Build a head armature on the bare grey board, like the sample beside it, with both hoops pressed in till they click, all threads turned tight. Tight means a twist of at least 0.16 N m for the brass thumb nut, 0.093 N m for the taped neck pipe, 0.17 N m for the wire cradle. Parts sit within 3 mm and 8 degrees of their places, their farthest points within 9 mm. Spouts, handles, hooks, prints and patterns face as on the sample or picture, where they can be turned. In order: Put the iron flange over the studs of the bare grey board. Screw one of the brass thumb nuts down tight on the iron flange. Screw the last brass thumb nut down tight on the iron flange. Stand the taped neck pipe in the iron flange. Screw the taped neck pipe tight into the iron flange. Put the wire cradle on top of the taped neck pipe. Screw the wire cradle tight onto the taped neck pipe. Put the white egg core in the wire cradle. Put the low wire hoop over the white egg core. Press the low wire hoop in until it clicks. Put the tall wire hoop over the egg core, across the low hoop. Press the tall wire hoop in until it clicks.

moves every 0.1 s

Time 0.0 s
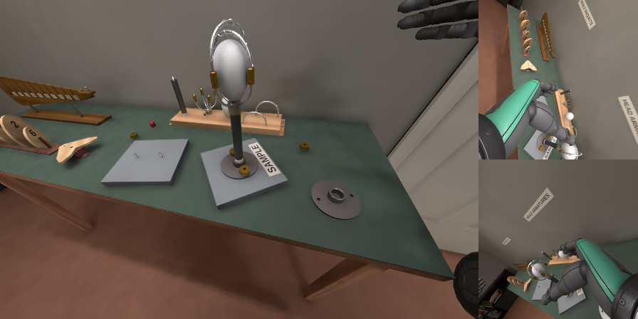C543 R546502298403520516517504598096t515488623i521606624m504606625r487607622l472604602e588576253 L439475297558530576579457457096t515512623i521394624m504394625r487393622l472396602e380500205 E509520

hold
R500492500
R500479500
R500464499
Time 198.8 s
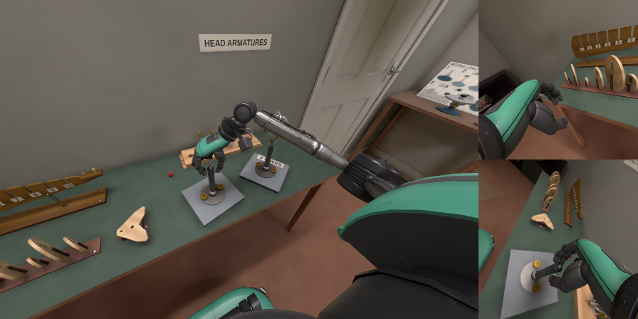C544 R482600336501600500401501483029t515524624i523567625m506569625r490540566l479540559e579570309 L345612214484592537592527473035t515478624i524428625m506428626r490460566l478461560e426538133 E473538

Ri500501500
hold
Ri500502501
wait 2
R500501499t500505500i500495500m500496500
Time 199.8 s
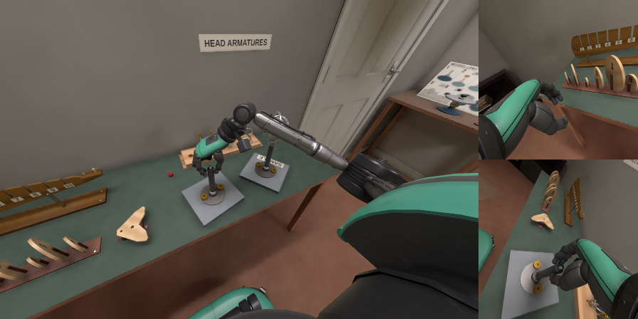C544 R482601336501600500401501484020t515528625i523562626m506564626r490540566l479540559e579571309 L345612214484592537592527473035t515478624i524428625m506428626r490460566l478461560e426538133 E473538

Rt500499500i500493500m500494500
Ri500493499m500495500
Ri500498499m500495500
Ri500500499m500495500
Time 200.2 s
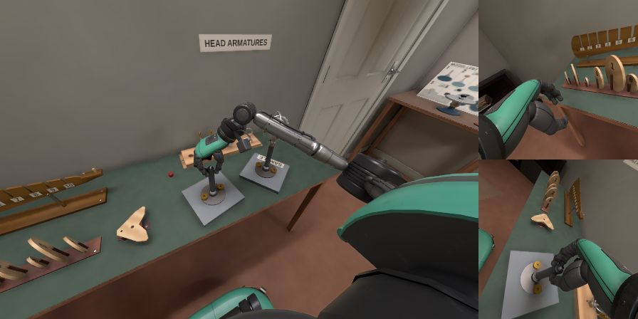C544 R482601336501600500401501484016t515527625i524557626m506558626r490540566l479540559e579571309 L345613214484592537592527473035t515478624i524428625m506428626r490460566l478461560e426538133 E473538

R501500501500501500500m500495500
Rt500510498i499494499m500497498
R501500500500502500500t501516496i498491497m500495496r500500497l500500498
R501500500500507500500t501519494i498489496m500493495l501500497
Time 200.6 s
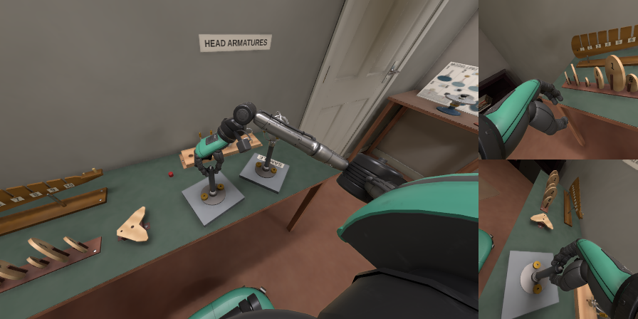C544 R482601336501600500401501485013t515529625i524557626m506557626r490540565l479540559e580571309 L345613214484592537592527473035t515478624i524428625m506428626r490460566l478461560e426538133 E473538

R500500500500514500500t501515496i498491497r500500497
R500500501500522500500r500500497l501501498
R500499501500527500500r500500497l500500498
R500500501500526500500m499493497l500500498
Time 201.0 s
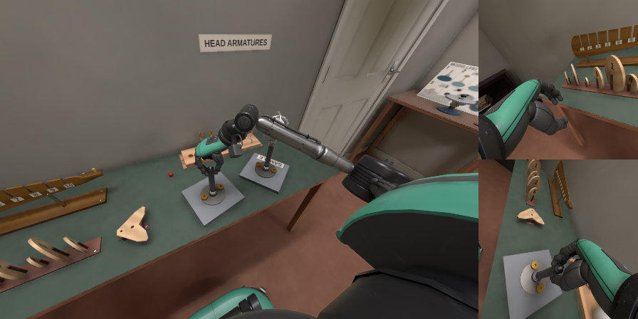C544 R482601336501600500401501512013t514529624i524556626m507557625r490540561l479540555e583571307 L345612214484592537592527473035t515478624i524428625m506428626r490460566l478461560e426538133 E473538

R501500500501521500500t502516496r500500497l500500498
R500500500501512500500t503517495i498491496m499492496l500501498
Rr500501497l500501498
Rl500501498
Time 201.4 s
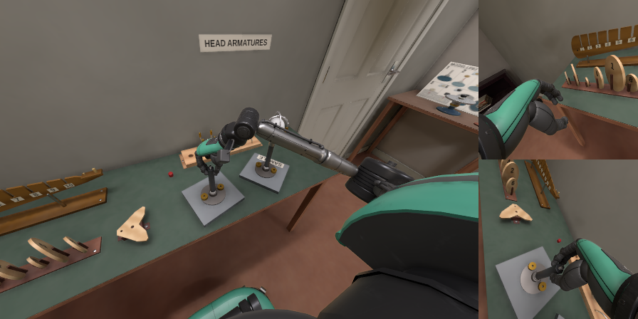C544 R482601336501600501405501532012t515529624i524556625m506557625r491540558l479541553e584571306 L345612214484592537592527473035t515478624i524428625m506428626r490460566l478461560e426538133 E473538

hold
R500499500r499501499l500501499
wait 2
R501500500500514500500r500502499
R501500501500526500500
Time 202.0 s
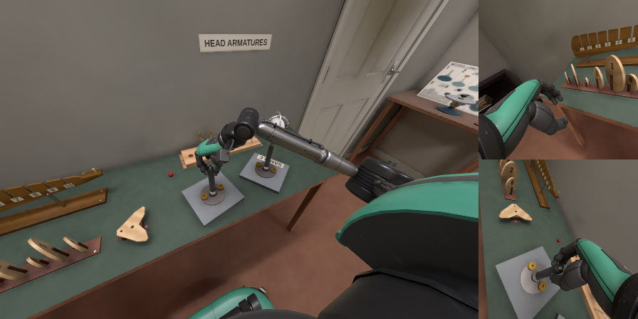C544 R482601336501600500407501537012t515530624i524557625m506557625r490542556l478542551e584571306 L345612214484592537592527473035t515478624i524428625m506428626r490460566l478461560e426538133 E473538

R500499500500522500500
R500499500t502518494i497489496m499491496
Rt502519494
R500499500500500500500
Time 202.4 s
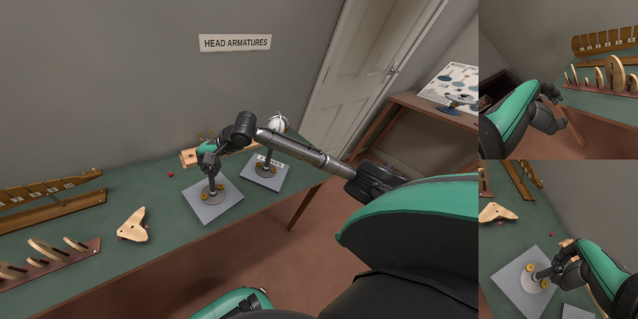C544 R482601336501600500416501554012t515530624i524557626m505557625r490543556l478542551e583572306 L345612214484592537592527473035t515478624i524428625m506428626r490460566l478461560e426538133 E473538

hold
hold
R501500500500513500500
R501500501500525500500
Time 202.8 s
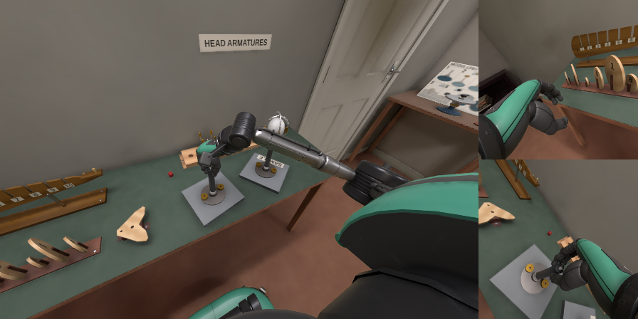C544 R482601336501600500422501563012t515530624i523557626m505557625r490543556l478542551e583573306 L345612214484592537592527473035t515478624i524428625m506428626r490460566l478461560e426538133 E473538

R500499500500522500500
R500499500
hold
hold
hold
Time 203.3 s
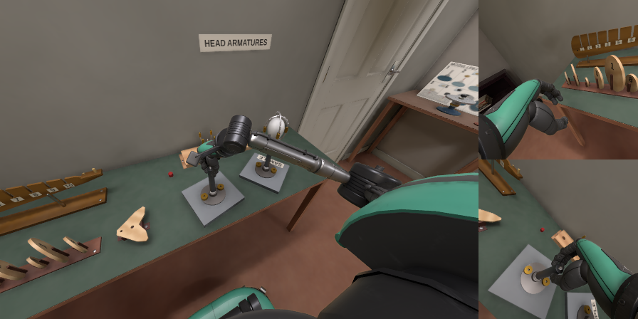C544 R482601336501600500432501573012t515530624i523557626m505557625r490543556l478542551e580575306 L345612214484592537592527473035t515478624i524428625m506428626r490460566l478461560e426538133 E473538

R501500500500514500500
R501500500500525500500
R500500500500522500500
R500499500
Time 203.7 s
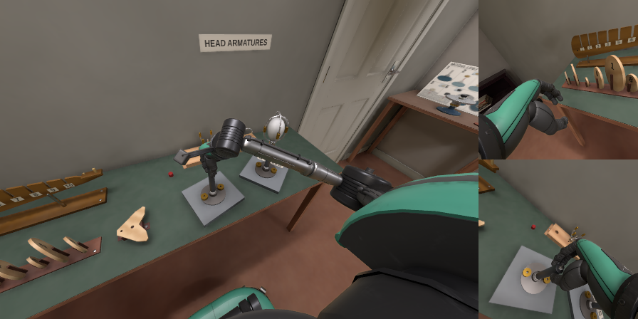C544 R482601336501600500450500587012t515530624i523557626m505557625r490543556l478542551e576578306 L345613214484592537592527473035t515478624i524428625m506428626r490460566l478461560e426538133 E473538

hold
hold
hold
R501500500500499499500t501510497i499494498m500495498
R501500499500498499500t500501500i500500501m500499500
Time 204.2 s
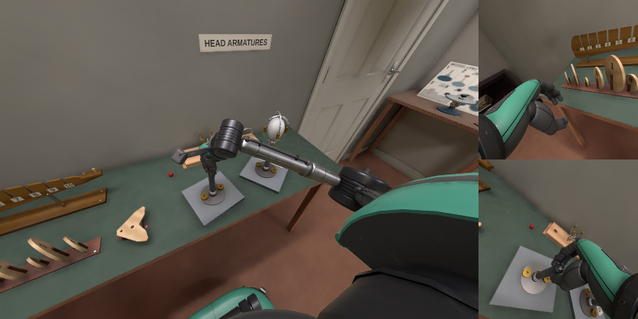C544 R482601336501600500452501588012t515530624i523557626m505557625r490543556l478542551e575578306 L345612214484592537592527473035t515478624i524428625m506428626r490460566l478461560e426538133 E473538

R501500499500495500500t500499500i500501500m500501500
R501500499500492500500t500498500i500501500m500502500
R501500500500484500500t500498500i500502499m500502499e513491501
R500500500500474500500t500497500i499502500m500503500
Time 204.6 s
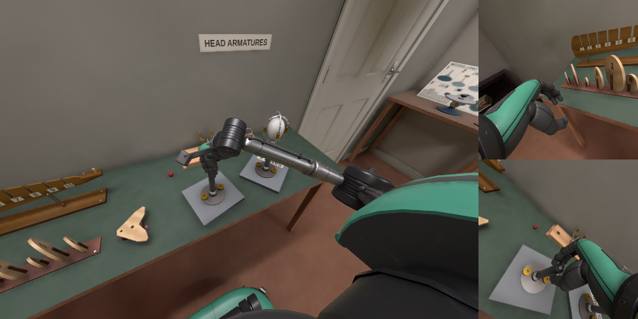C544 R482601336502600500441501581017t515527624i524560626m505559626r490543556l478542551e578576306 L345612214484592537592527473035t515478624i524428625m506428626r490460566l478461560e426538133 E473538

R500500500500461500500t500496500i500509499m500509500r500499504l501498502
R500499500499452500500t500498500i500509499m501507500l500499503
R500499500499448501500t500501500i500506499r500498507l501498505
R500498500499449501500l500499504
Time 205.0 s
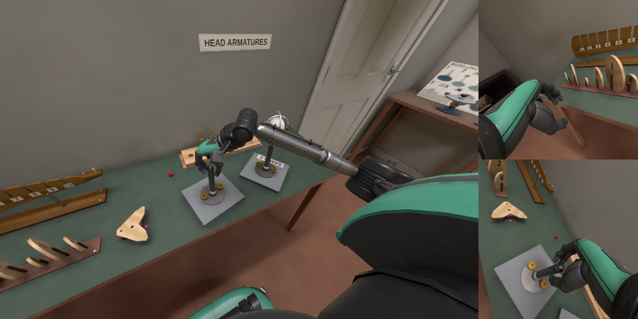C544 R483601336502600500406502533028t515525625i524568625m506567625r490542560l478540554e584570307 L345612214484592537592527473035t515478624i524428625m506428626r490460566l478461560e426538133 E473538

R499498500500456501500i500499500r500500503
R499498500500465501500r500500502l500500502
R499499500500479501500r500500502
R500500500l500500502
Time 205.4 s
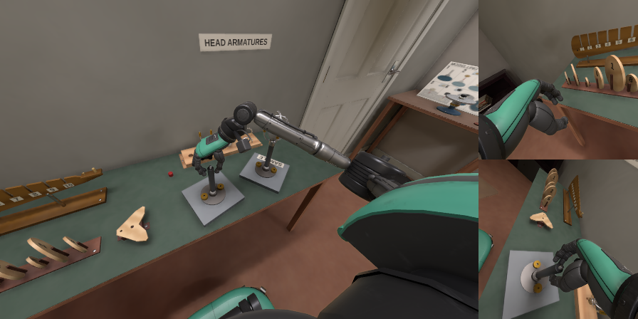C544 R482600336501600500401501485026t515526625i524567625m506567625r490541564l478540558e580569309 L345612214484592537592527473035t515478624i524428625m506428626r490460566l478461560e426538133 E473538

Rr500500502
Rr500499501
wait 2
Rt500506500i500496500m500495500
R501500500
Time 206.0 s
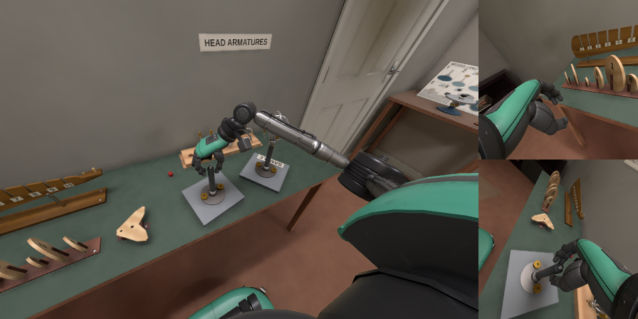C544 R482600336501600500401501483024t515527625i524567625m506566625r490540566l478540559e580570309 L345612214484592537592527473035t515478624i524428625m506428626r490460566l478461560e426538133 E473538

R501500500499501500500i500496500m500495500
Rt500500499i500496500m500495500
Ri500496500m500495500
Ri500496500m500495500
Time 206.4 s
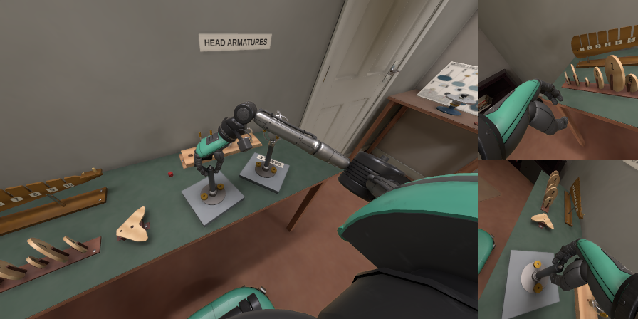C544 R482600336501600500401501484017t514529624i524561625m506560626r490540566l478540559e580570309 L345612214484592537592527473035t515478624i524428625m506428626r490460566l478461560e426538133 E473538

Ri500496500m500500499
Rt501500500
Rt501508498i499498499m500496498l501500500
R500500500500502500500t502514497i499495498m500492498r500500497l501500498
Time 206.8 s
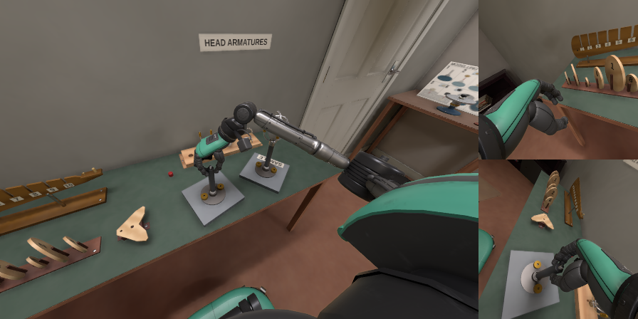C544 R482600336501600500401501484015t515529624i524559625m506559625r490540566l479540559e580570309 L345612214484592537592527473035t515478624i524428625m506428626r490460566l478461560e426538133 E473538

R500500500500508500500t501512497m500493498
R500499500500514500500t501513497i499494498m500493498r500500497l501500497
R500500500501518500500r500500497
R500500500501518500500m499493497r500500497l501500498
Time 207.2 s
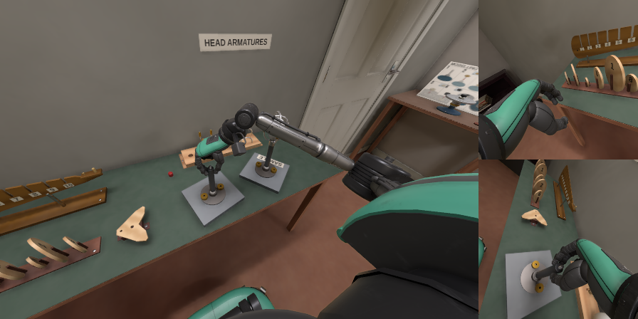C544 R482600336501600500400501504013t515530624i524559625m507558625r490540562l479540556e582569308 L345612214484592537592527473035t515478624i524428625m506428626r490460566l478461560e426538133 E473538

R500500499500512500500r500500497l500500498
hold
R500500500r500500497l500500498
hold
Ri499495498r500501498l500501498
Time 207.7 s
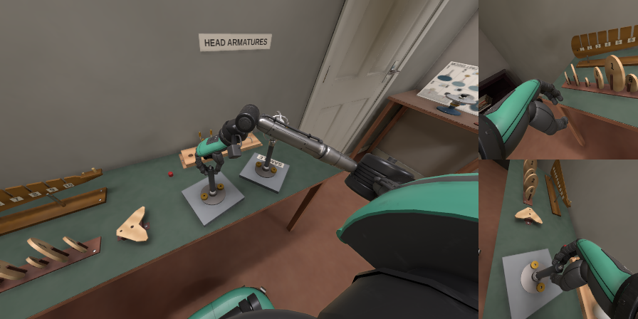C544 R482600336501600500401501511013t515530624i523559625m506558625r491540559l479540553e583569308 L345612214484592537592527473035t515478624i524428625m506428626r490460566l478461560e426538133 E473538

hold
hold
R500500500500514500500r499501499l500501499
R500500500500525500500
R500499500500522500500
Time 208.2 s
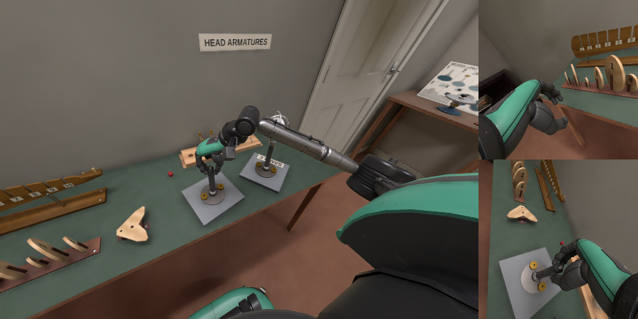C544 R482601336501600500404501527013t515530624i523559625m506558625r490541557l478541551e584570307 L345612214484592537592527473035t515478624i524428625m506428626r490460566l478461560e426538133 E473538

Rt501515495i499494498r500502499
Rt501516495m500492496
hold
hold
Ri499493498
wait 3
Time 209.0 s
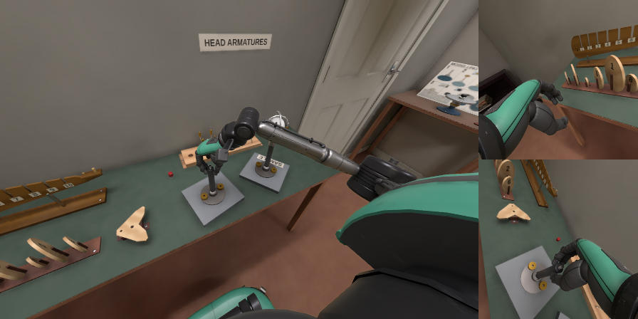C544 R482600336501600500406501535013t515530624i524559625m506558625r490543556l478541551e584570307 L345612214484592537592527473035t515478624i524428625m506428626r490460566l478461560e426538133 E473538

R500499499500514500500t501517494m499491495
R500499500500525500500t501518494
R500499500501522500500i498492497
hold
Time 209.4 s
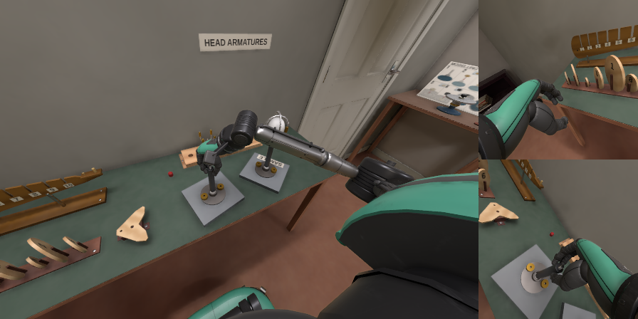C544 R482600336501600500417501556012t514531624i524559625m505557625r490543556l478541551e584571306 L345612214484592537592527473035t515478624i524428625m506428626r490460566l478461560e426538133 E473538

hold
hold
hold
R500499500500514500500
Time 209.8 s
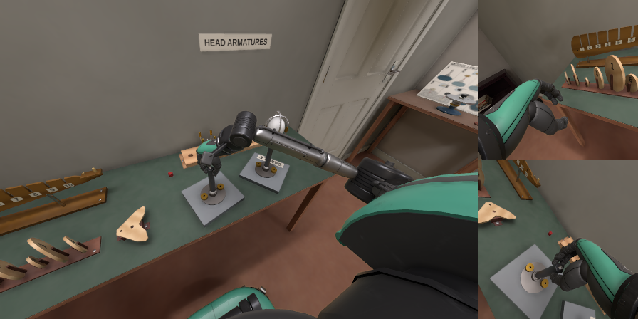C544 R482600336501600500418501558012t514531624i523559625m505557625r490543556l478541551e584571306 L345612214484592537592527473035t515478624i524428625m506428626r490460566l478461560e426538133 E473538

R500499500500525500500
R500499500500522500500t501515496i499494498m500492497
Rt501517494i499493497m500491496
hold
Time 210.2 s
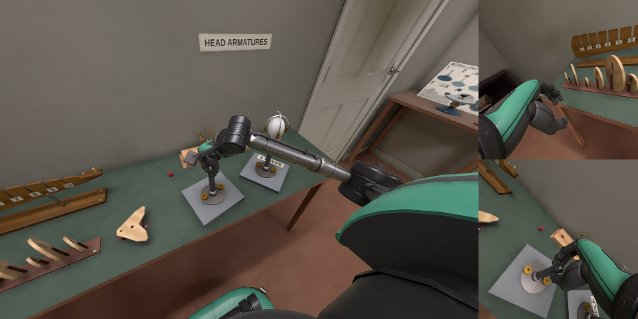C544 R483600336501600500435501576013t514531624i523559625m505558625r490543556l478541551e580574307 L345612214484592537592527473035t515478624i524428625m506428626r490460566l478461560e426538133 E473538

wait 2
R500499500500499500500t501513496i499494498m500493497
R500499500500498500500t500505499i500498499m500498499
R500499499500496500500t500499500i500501500m500501500
R500499499500492500500t500499500i500501500
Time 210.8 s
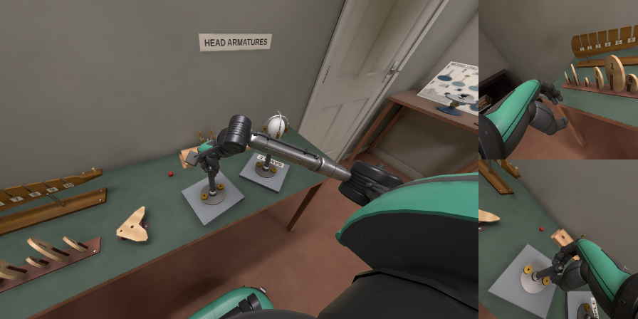C544 R482600336501600500433501574014t514530624i524560625m505558625r490543556l478541551e581574306 L345612214484592537592527473035t515478624i524428625m506428626r490460566l478461560e426538133 E473538

R500499499500485500500t500498500i500502500m500502500
R501499500500478500500t500498500i500503500m500502500
R500500500499469500500t500496500i500504500m500504500
R500500500499461500500t500497500m500504500
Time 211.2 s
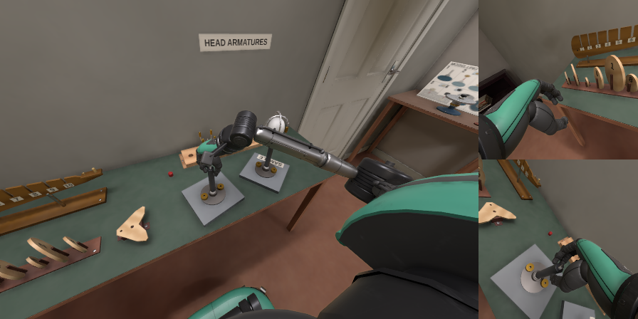C544 R483600336502600500414501551020t514527624i524563625m505561625r490543556l478541551e584571307 L345612214484592537592527473035t515478624i524428625m506428626r490460566l478461560e426538133 E473538

R500500500500458500500t500499500i500503500m500504500r500500501l500500501
R500499500500458501500i500502500m500504500r500500503
R500499500500463501500t501501500i500502500m501503500r500499503l500498505
R500499500500471501500r500498506l500499503
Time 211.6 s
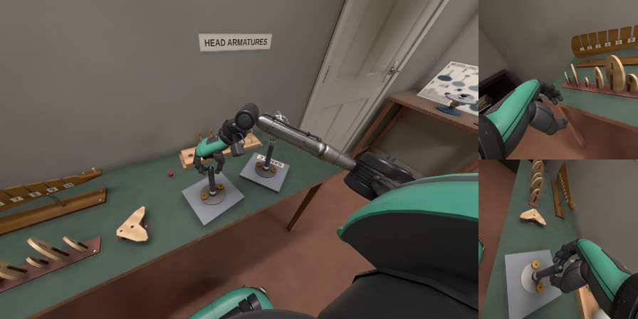C544 R482600336501600500400501498025t514526624i524566625m506566625r490542558l478541553e582569309 L345612214484592537592527473035t515478624i524428625m506428626r490460566l478461560e426538133 E473538

R500500499500483500500r500499504l501497504
Rr500500504l501498503
Ri500501500r500500502
Rr500500502
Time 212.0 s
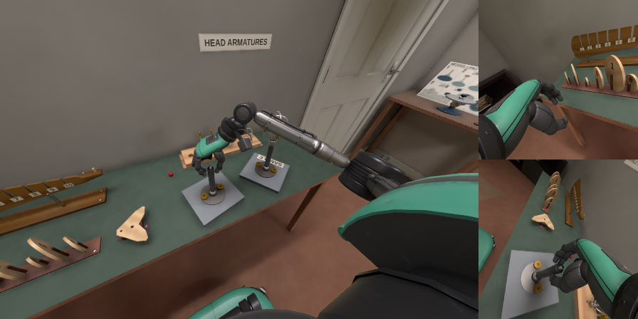C544 R482600336501600500401501483026t515526624i524567625m506567625r490541564l479538558e580569310 L345612214484592537592527473035t515478624i524428625m506428626r490460566l478461560e426538133 E473538

Rr500500502l500501501
Rr500500502
Rl500501501
Rr500499501l500500501
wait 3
R501500501
hold
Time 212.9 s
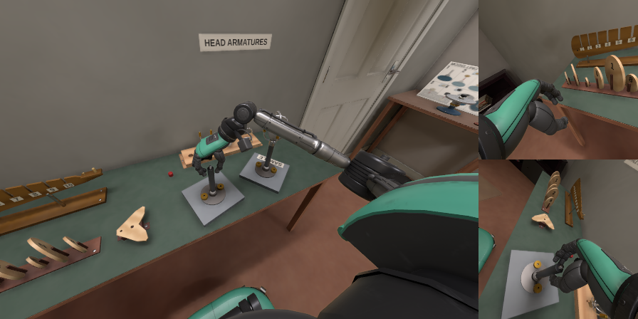C544 R483600336501600500401501483026t515526624i524567625m506567625r490540566l478539559e580569310 L345612214484592537592527473035t515478624i524428625m506428626r490460566l478461560e426538133 E473538

hold
hold
R500500500t500504500i500497500m500495500
R499501500500501500500
Ri500497500m500495500
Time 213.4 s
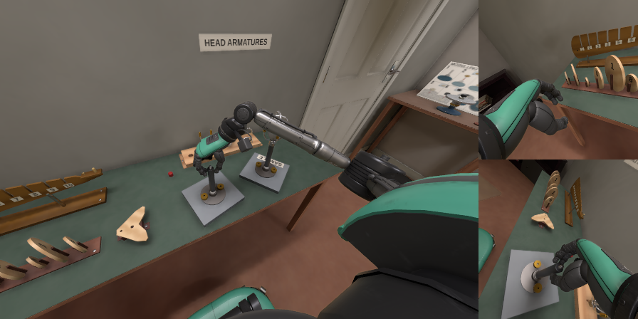C544 R482601336501600500401501484019t515529624i524565625m506563625r490540566l478539559e580569310 L345612214484592537592527473035t515478624i524428625m506428626r490460566l478461560e426538133 E473538

Rt500503501i500497501m500495500
Rt500498500i500497500m500495500
Rt500498500i500496500m500495500
Ri500494500m500500499
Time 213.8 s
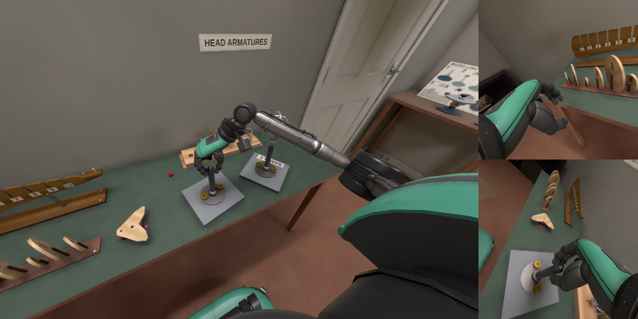C544 R482601336501600500401501484017t515528624i524561625m506559626r490540566l478539559e580569310 L345612214484592537592527473035t515478624i524428625m506428626r490460566l478461560e426538133 E473538

R500500500500501500500m500501499
Ri500495500
R501500500500502500500t501506499i499498499m500496499
R501500501500507500500t501512497i499496497m500493498r500500497l501501498
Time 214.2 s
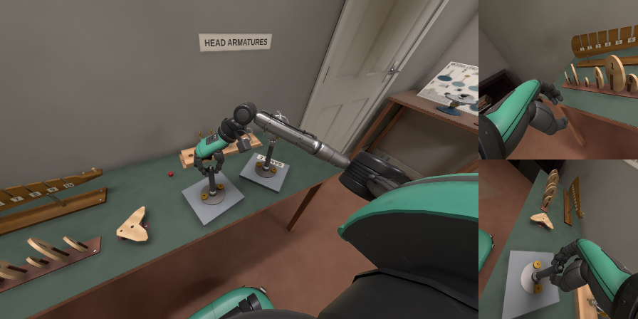C544 R482601336501600500401501486015t515529624i524559626m506559625r490540566l478539559e580569309 L345612214484592537592527473035t515478624i524428625m506428626r490460566l478461560e426538133 E473538

R501500501500514500500t501510498i499497498m500494499
R501499501500522500500t501510498i499495498m499494498r500500497l501501497
R500499500500527500500t501511497i499493498m499494497r500500497
R500499500500526500500t501512497m499493497r500500497l500500498
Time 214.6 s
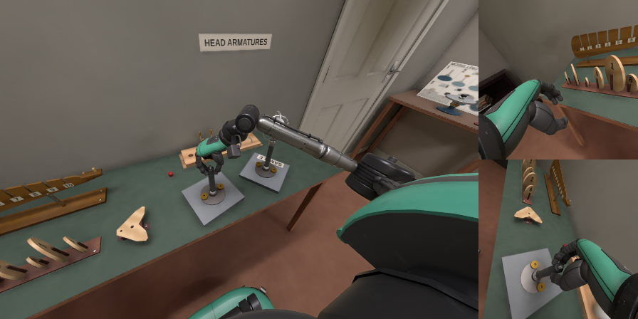C544 R482601336501600500401501517013t515530624i524559625m506558625r490540562l479540556e584569308 L345612214484592537592527473035t515478624i524428625m506428626r490460566l478461560e426538133 E473538

R500499500501521500500t501513496i498492497m500493497r500500497l500500498
R500499500500512500500t501512497i498493498r500500497l500500498
R500499500500505500500l500501498
Rr500501497l500501498
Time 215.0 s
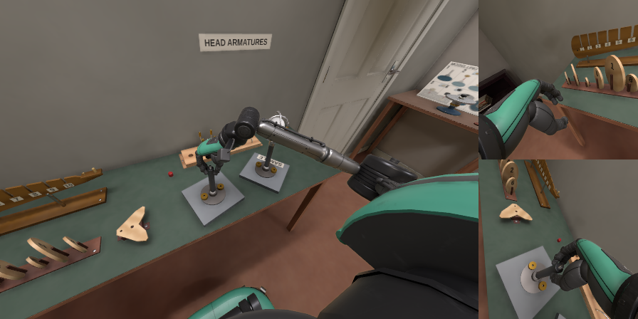C544 R482601336501600500405501532013t515530624i524559625m506557625r490540559l479540553e585569307 L345612214484592537592527473035t515478624i524428625m506428626r490460566l478461560e426538133 E473538

hold
Rl500501498
Rt501512496r499501499
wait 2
R500499500500513500500r500501499
